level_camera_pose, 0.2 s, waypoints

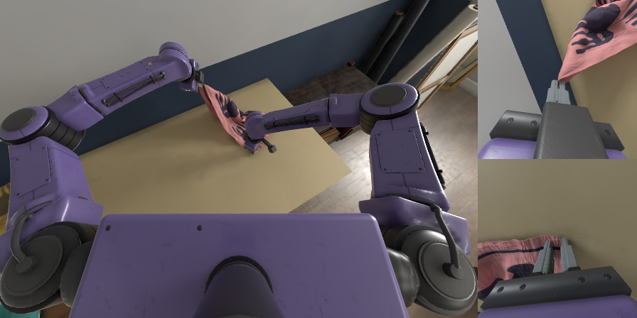R 70 671 351, 4 100 5, -53 6 -85, 19. L -164 466 543, 7 83 56, -11 56 -82, 2. Base. Head 0 66. Camera 1485, 0 91 41, 100 0 0
R517668338504600505447506415019 L459617386507583556489556418002 B500500500 E500500

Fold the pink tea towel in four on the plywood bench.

R518668339504600506447507415015 L459617386507583556489556418000
